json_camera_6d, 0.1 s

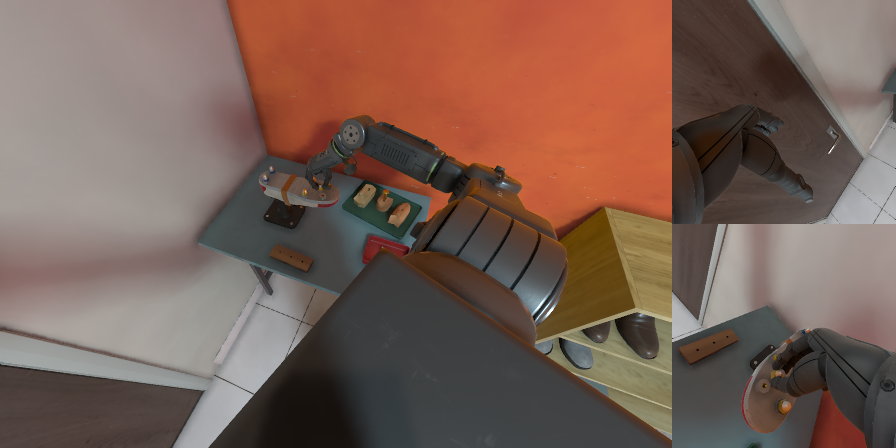R -46 -110 731, 0 59 81, -99 -12 9, 8, tips 12 28 105, 21 47 105, 6 51 105, -9 36 47, -18 35 43. L -521 144 -141, 0 59 81, 76 53 -38, 81, tips 13 10 103, 18 -89 104, 3 -89 105, -11 -90 102, -24 -88 86. Base. Head -50 54. Camera 1523, 0 -58 -81
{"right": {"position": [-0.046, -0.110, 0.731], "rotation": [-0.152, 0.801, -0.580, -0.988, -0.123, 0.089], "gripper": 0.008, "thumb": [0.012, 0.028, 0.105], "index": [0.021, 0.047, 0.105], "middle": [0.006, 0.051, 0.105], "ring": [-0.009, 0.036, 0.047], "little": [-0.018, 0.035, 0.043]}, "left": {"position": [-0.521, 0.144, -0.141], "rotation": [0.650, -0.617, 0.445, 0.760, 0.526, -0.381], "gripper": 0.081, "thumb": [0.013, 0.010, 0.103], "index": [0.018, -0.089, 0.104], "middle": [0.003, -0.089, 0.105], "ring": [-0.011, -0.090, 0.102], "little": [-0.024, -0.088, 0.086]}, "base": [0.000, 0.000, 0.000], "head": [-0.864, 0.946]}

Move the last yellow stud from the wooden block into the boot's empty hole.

{"right": {"position": [-0.042, -0.110, 0.738], "rotation": [-0.153, 0.802, -0.577, -0.988, -0.122, 0.092], "gripper": 0.000, "thumb": [0.013, 0.041, 0.101], "index": [0.019, 0.041, 0.103], "middle": [0.005, 0.044, 0.102], "ring": [-0.009, 0.036, 0.047], "little": [-0.018, 0.035, 0.043]}, "left": {"position": [-0.522, 0.144, -0.140], "rotation": [0.649, -0.617, 0.444, 0.760, 0.526, -0.380], "gripper": 0.081, "thumb": [0.013, 0.010, 0.103], "index": [0.018, -0.089, 0.104], "middle": [0.003, -0.089, 0.105], "ring": [-0.011, -0.090, 0.102], "little": [-0.024, -0.088, 0.086]}, "base": [0.000, 0.000, 0.000], "head": [-0.864, 0.946]}
